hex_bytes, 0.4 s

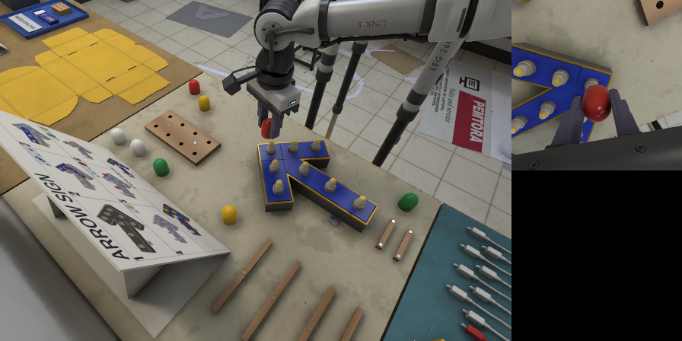R 44 430 445, 0 100 0, -59 0 81, 33. Base. Camera 548, 3 80 60, 100 -4 0

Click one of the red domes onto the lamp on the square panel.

7D478A8A47F6804801CBB800800800
